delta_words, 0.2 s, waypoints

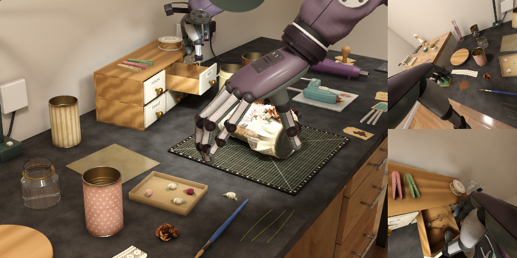R 5 432 1362, 8 100 4, -28 -2 96, 22, tips 15 15 122, 15 69 123, 7 35 80, -8 32 70, -22 32 63. L 90 343 678, 0 100 0, 98 0 18, 114, tips 15 24 137, 21 -109 141, 4 -109 141, -13 -110 136, -28 -111 118. Camera 583, 1 42 91, 100 -2 0

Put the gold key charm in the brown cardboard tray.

R right 1 down 6 away 1 tipaway 1 tipright 2 close 10t501505499i501494500m500500500r500500500l500500500 L right 0
